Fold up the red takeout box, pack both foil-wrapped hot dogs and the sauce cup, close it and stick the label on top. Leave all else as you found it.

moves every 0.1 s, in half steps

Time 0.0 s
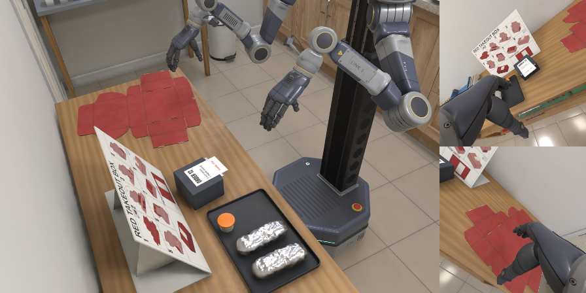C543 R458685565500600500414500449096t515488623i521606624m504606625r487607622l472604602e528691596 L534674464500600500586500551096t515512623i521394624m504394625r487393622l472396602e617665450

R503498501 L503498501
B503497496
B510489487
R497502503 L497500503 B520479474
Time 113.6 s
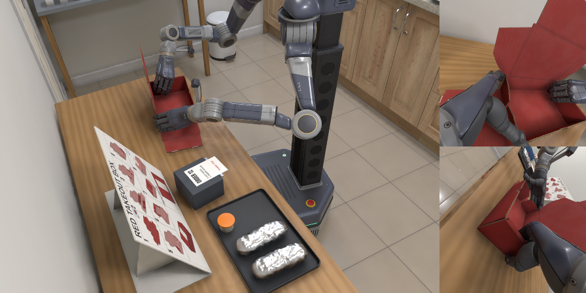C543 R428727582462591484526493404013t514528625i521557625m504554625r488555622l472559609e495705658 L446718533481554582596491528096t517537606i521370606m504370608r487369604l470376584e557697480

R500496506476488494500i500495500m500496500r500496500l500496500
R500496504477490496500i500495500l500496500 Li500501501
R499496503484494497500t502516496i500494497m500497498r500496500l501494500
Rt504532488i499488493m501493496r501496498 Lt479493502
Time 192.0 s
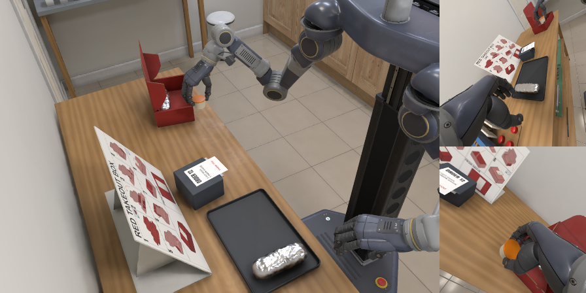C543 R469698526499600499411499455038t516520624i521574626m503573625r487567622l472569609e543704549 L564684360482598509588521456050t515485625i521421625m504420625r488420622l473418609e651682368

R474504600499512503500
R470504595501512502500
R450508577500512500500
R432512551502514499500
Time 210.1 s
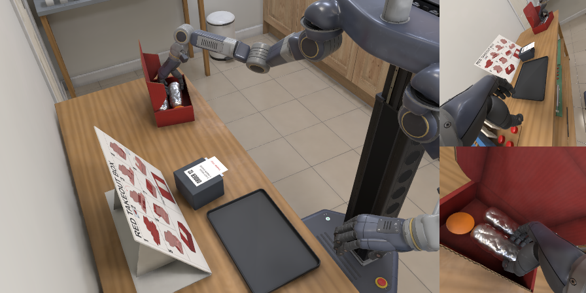C543 R440720574517598504404518480045t515516624i521576625m503575625r487574621l473572610e528683563 L564684360482598509588521456050t515485625i521421625m504420625r488420622l473418609e651683368

R511514502
R511516502
hold
R504514500
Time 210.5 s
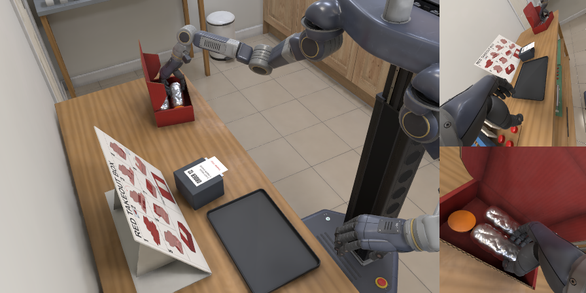C543 R441720574515599504403515480045t515516624i521576625m503576625r487574621l473572610e530685563 L564684360481598509588521456050t515485625i521421625m504420625r488420622l473418609e651683368

hold
hold
R504508500t499512498i500493499r501499500
R504502500t500505500i500497500m500499500
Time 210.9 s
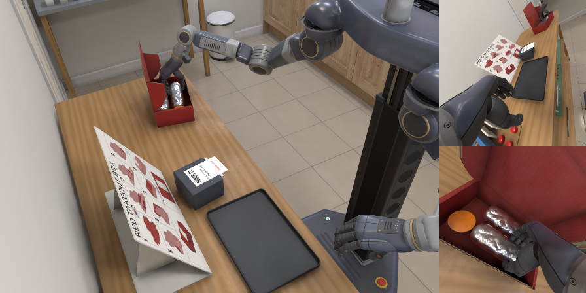C543 R441720574515599504403516480045t515516624i521576625m503576625r487574622l473572610e530685563 L564684360481598509588521456050t515485625i521421625m504420625r488420622l473418609e651683368

Rt500499500i500501500m500501500r500501500l500501500
R503498501t500498500i500502500m500502500r499502500l500502500
R503474501t500498500i500503500m500503500r499503500l500503500e495482510
R502446499500500500500l500503500e493474515
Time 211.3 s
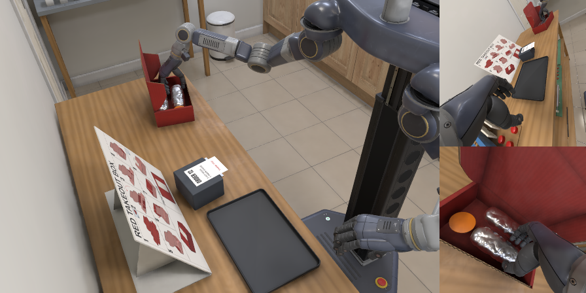C543 R441717574517599504404517480050t515514624i521579625m503578625r487577622l473575610e529683564 L564684360482598509588521456050t515485625i521421625m504420625r488420622l473418609e651683368

R504432500500500504500r500504500l500508500
R510432503497500510500m501501500
R512432504496500512500t500501500
R517438500496498512500t500497500i500504500m501505500r501505500l500505500
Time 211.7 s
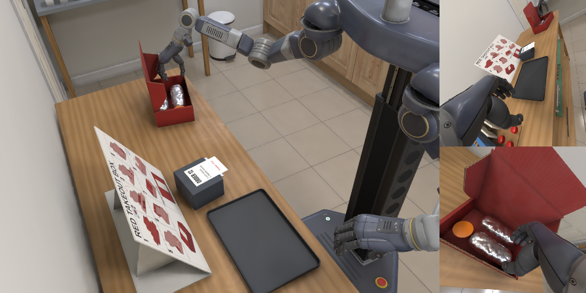C543 R442702574509600502403509479051t515513625i521579625m504579625r487580622l473582610e530680566 L564684360482598509588521456050t515485625i521421625m504420625r488420622l473418609e651683368

R527458492495490515500
R536478482495480515500
R540486481494476513500r500501500
R542486480492474514500
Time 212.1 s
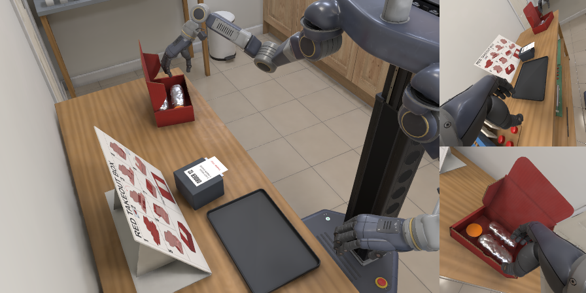C543 R449697571498600498406498465058t515510625i521583625m504583625r488584622l473586610e536685567 L564684360482598509588521456050t515485625i521421625m504420625r488420622l473418609e651683368

R541488478493474515500
R539488479493476515500
R540488481492476514500
R538488481493476511500e525514499
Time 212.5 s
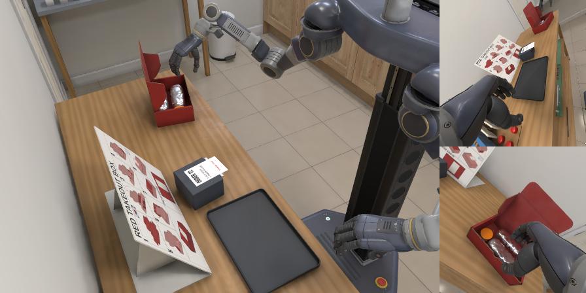C543 R458694566487599492416485448058t515510625i521583625m504584625r488584622l473586610e543691566 L564684360482598509588521456050t515485625i521421625m504420625r488420622l473418609e651683368

R525492488497486508500
hold
hold
hold
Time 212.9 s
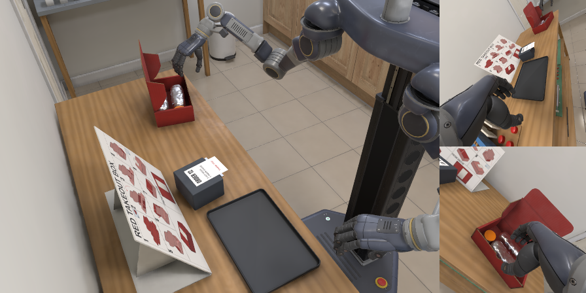C543 R459694565486599491418483445058t515510625i521583625m504584625r488584622l473586610e545692566 L564684360482598509588521456050t515485625i521421625m504420625r488420622l473418609e651683368

hold
hold
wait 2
B500497499
R503500501500498500500 B499489495
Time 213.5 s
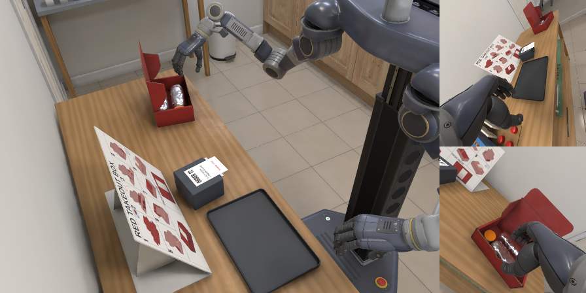C543 R459694565486599491418483445058t515510625i521583625m504584625r488584622l473586610e545692566 L564684360482598509588521456050t515485625i521421625m504420625r488420622l473418609e651683368

R501500504 B498478490
B498468485
B497458481
B496449477
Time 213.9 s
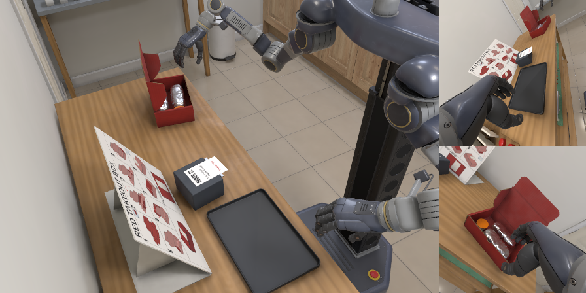C543 R459693584485599491416483448058t515510625i521583625m504584625r488584622l473586610e544691582 L555684374482598510586521453050t515485625i521421625m504420625r488420622l473418609e642683379

B496443474
B495440472
B495438472
B495439472
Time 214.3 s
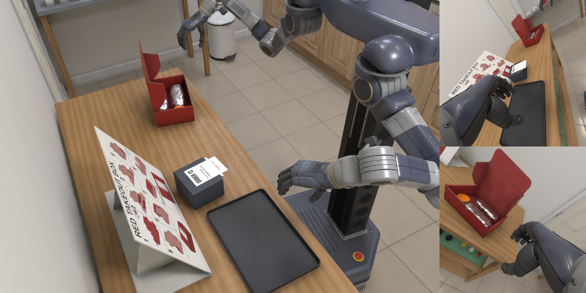C543 R460694621485599492412483456058t515510625i521583625m504584625r488584622l473586610e545691612 L538684405483598511581521446050t515485625i521421625m504420625r488420622l473418609e625683401

B495441473
B495446475
B496452478
B497461482
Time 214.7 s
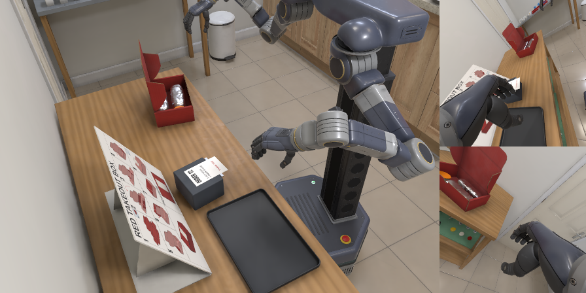C543 R464694656484599493409483463058t515510625i521583625m504584625r488584622l473586610e548691639 L525683434484598512577520439050t515485625i521421625m504420625r488420622l473418609e612683423

B498471486
B499482491
hold
hold
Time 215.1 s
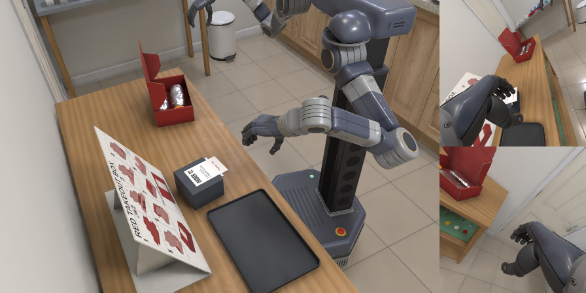C543 R466694669484599494408483465058t515510625i521583625m504584625r488584622l473586610e550691649 L520683445484598513575520437050t515485625i521421625m504420625r488420622l473418609e607683432

hold
hold
hold
hold
